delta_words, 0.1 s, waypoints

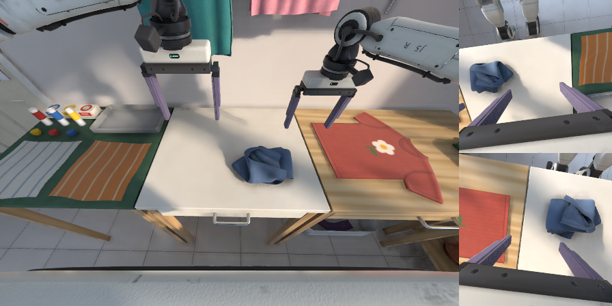R 265 347 400, 0 100 -1, -100 0 1, 128. L -104 264 345, 0 100 0, -100 0 0, 128. Base. Head 0 52. Camera 1287, 0 78 62, 100 0 0

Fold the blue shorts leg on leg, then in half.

R left 34 down 19 away 21 ccw 1 L tipaway 0 B500500500 E499497
